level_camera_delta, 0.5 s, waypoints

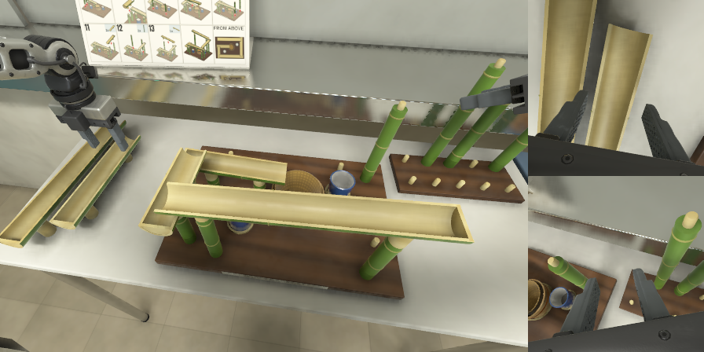R 355 252 362, -29 70 66, 92 0 40, 40. L -367 428 438, 0 100 0, 99 0 -14, 64. Base. Head 8 52. Camera 513, 0 78 62, 100 0 0

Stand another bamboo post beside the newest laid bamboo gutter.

R637510530500480500500 L500500500 B500500500 E500500
